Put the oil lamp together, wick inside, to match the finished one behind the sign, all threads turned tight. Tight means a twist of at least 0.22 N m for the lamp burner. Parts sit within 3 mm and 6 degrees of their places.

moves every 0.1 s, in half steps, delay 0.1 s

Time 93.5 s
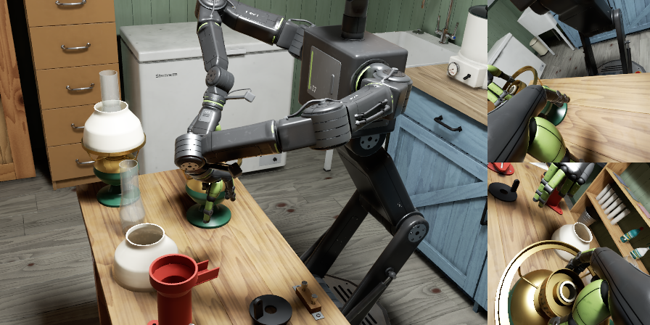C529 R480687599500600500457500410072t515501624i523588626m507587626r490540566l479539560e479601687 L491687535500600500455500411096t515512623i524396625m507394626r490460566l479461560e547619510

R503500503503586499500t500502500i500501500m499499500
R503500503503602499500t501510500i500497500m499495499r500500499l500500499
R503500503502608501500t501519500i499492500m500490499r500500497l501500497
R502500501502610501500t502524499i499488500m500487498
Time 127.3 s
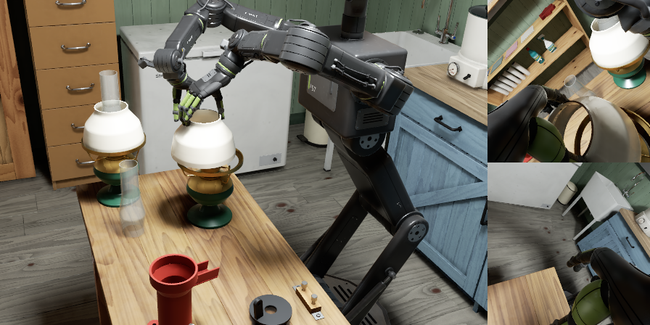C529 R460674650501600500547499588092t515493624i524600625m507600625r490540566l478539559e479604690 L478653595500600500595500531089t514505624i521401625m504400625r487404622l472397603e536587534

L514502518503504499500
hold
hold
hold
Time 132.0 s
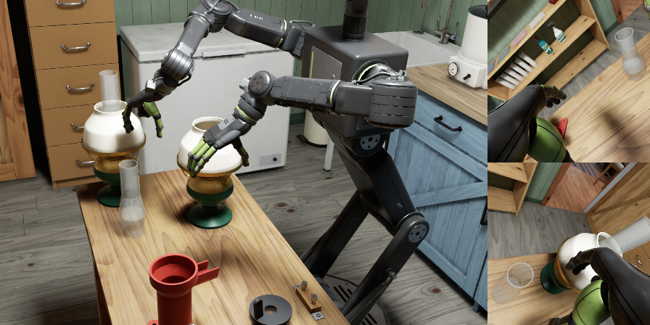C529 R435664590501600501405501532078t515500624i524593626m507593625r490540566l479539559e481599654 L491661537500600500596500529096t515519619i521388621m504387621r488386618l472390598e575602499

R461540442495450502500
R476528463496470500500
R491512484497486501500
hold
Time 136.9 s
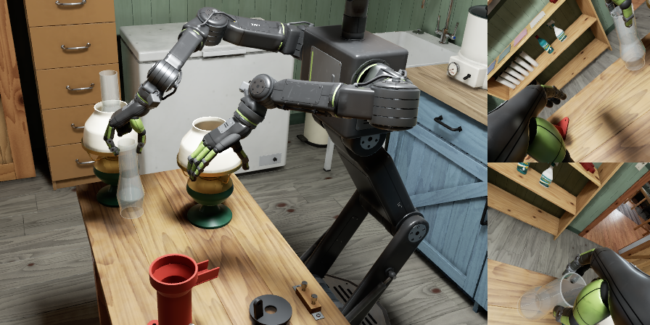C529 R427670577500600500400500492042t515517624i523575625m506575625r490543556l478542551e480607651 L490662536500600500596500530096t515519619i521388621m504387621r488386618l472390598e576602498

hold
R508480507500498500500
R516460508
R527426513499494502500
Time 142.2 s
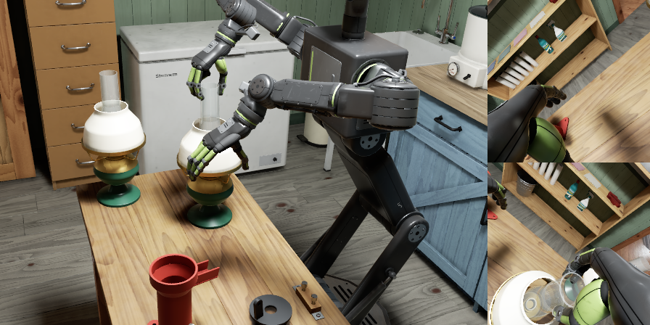C529 R481638598503600500411502454043t515517624i523574625m506575625r490543556l478542551e487583686 L490662536500600500596500530096t515519619i521388621m504387621r488386618l472390598e576602498

R501506503
R501510503e500500496
R502510501e500498496
R504504501500500500500
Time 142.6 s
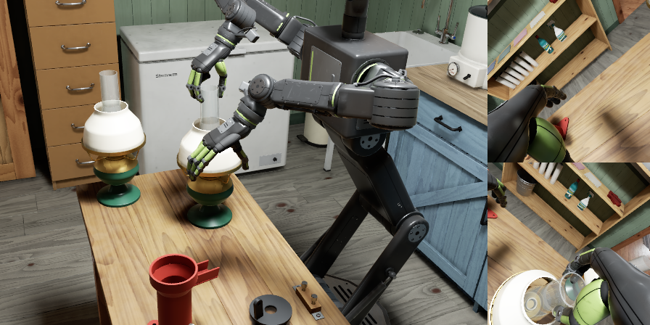C529 R480640598503600500411503454043t515517624i523574625m506575625r490543556l478542551e486584686 L490662536500600500596500530096t515519619i521388621m504387621r488386618l472390598e576602498

R503500503
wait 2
Rt501522495i499489498m500489497
R501496503t499500500i500499500m500499500
Rt500498500i500502500m500502500
Rt500497500i500504500m500504500
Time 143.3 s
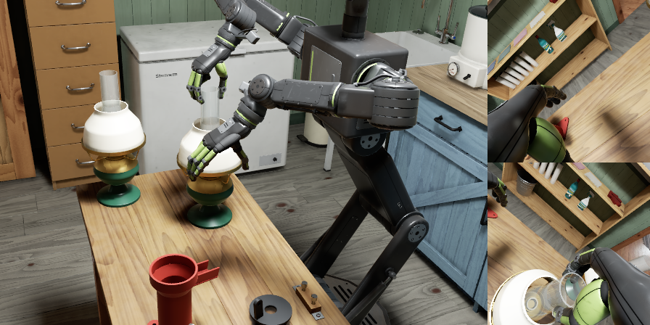C529 R481640598503600500411503454044t515516624i524575625m506575625r490543556l478542551e486583686 L490662536500600500596500530096t515519619i521388621m504387621r488386618l472390598e576602498

Rt501491499i500511500m500510500r500499502l500499501
Rt500487499i500514500m500513500r501497503l501498504
Rt500493500i500508500m500508500r500498506l500499503
Rt500499500i500502500r500499504l501498505
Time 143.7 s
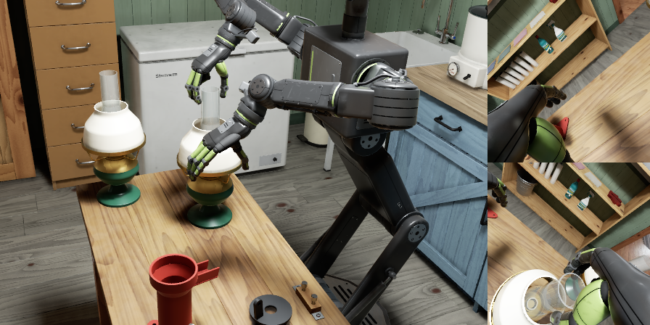C529 R481640598503600500411503454064t515507624i524585626m506585625r490541558l478541552e486583686 L490662536500600500596500530096t515519619i521388621m504387621r488386618l472390598e576602498

R501496503m500499500l500500503
R501482503r500500502l500500503
R501466503r500500502l500500502
R503448503r500500502
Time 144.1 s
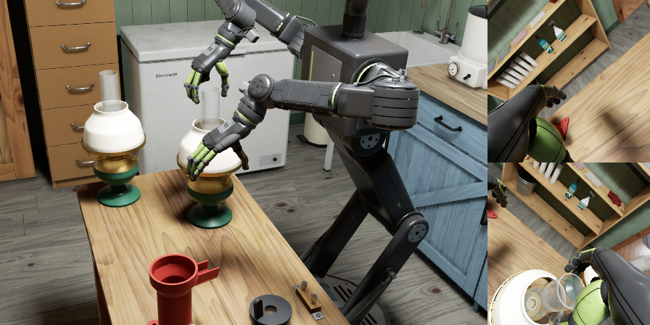C529 R480639598503600500411503454067t515505624i524588626m506588625r490540562l478540557e487583686 L490662536500600500596500530096t515519619i521388621m504387621r488386618l472390598e576602498

R502438505r500500502
R496446516r500500502l501500501
R488460530r500500502
R475470557l501499501
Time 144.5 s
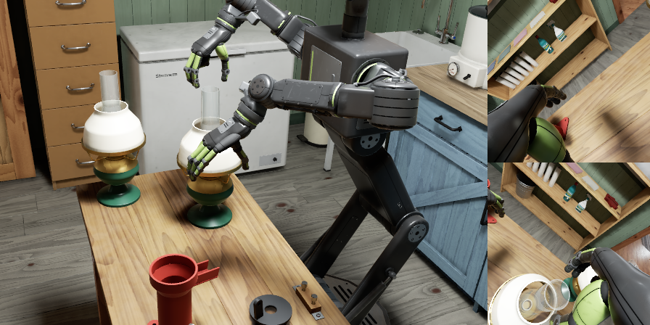C529 R480628599503600500411503454067t515506624i524588626m506587625r490540565l478540559e489580688 L490662536500600500596500530096t515519619i521388621m504387621r488386618l472390598e576602498

R465478585502500501500e514520581
R458502608e519536600
R459522615501500503500e520552602
R466530596e518554586
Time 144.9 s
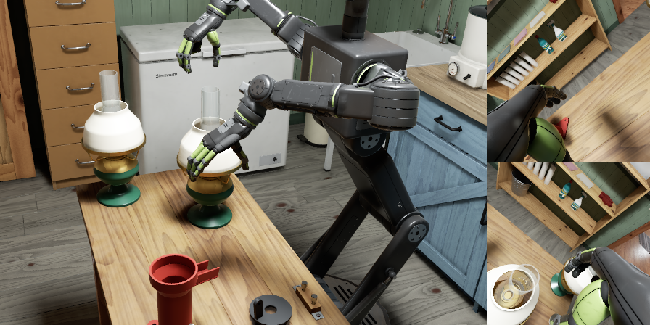C529 R473624616503600501411503454067t515506624i524588626m506587625r490540566l479539560e492584704 L490662536500600500596500530096t515519619i521388621m504387621r488386618l472390598e576602498

R476528566e514542557
R489518532
hold
hold
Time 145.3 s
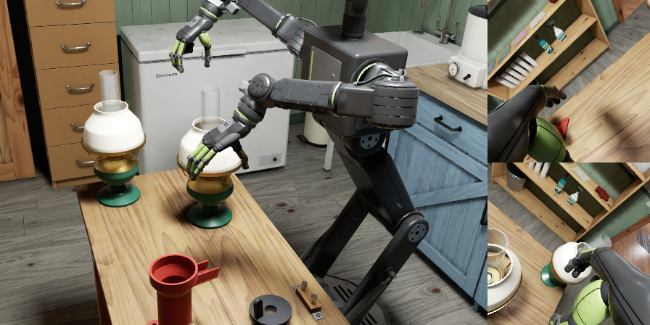C529 R467630631502600501411502454067t515506624i524588626m506587625r490540566l479539560e495593718 L490662536500600500596500530096t515519619i521388621m504387621r488386618l472390598e576602499

hold
hold
hold
hold
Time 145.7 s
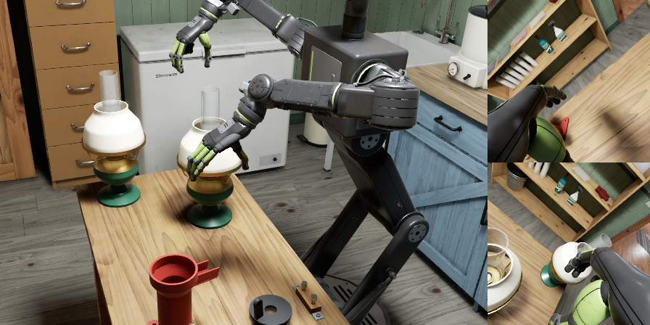C529 R468630631502600501411502454067t515506624i524588626m506587625r490540566l479539560e495593718 L490662536500600500596500530096t515519619i521388621m504387621r488386618l472390598e576602499

hold
R503498499
hold
hold
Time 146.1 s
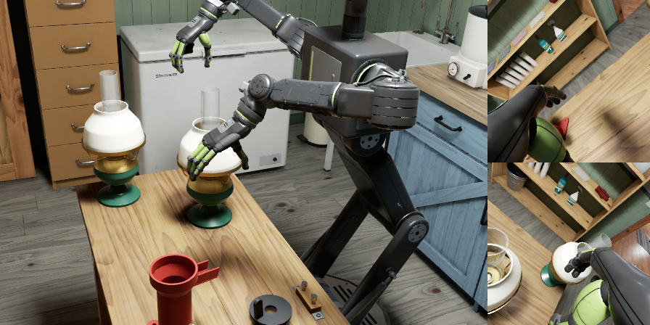C529 R468630631502600501411502454067t515506624i524588626m506587625r490540566l479539560e495593718 L490662536500600500596500530096t515519619i521388621m504387621r488386618l472390598e576602499

hold
hold
hold
hold
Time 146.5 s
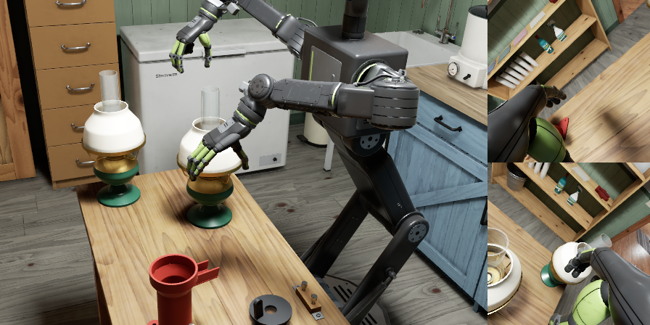C529 R468630631502600501411502454067t515506624i524588626m506587625r490540566l479539560e495593718 L490662536500600500596500530096t515519619i521388621m504387621r488386618l472390598e576602498

hold
hold
hold
hold
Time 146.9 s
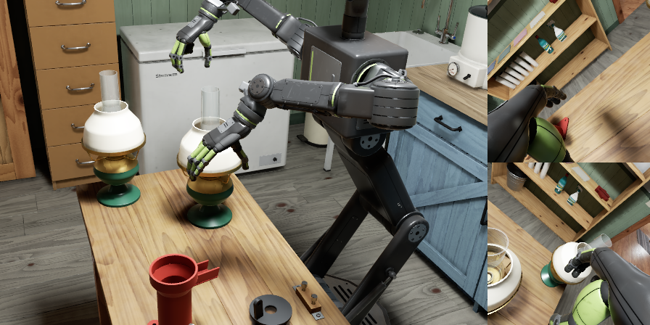C529 R468630631502600501411502454067t515506624i524588626m506587625r490540566l479539560e495593718 L490662536500600500596500530096t515519619i521388621m504387621r488386618l472390598e576602498

done
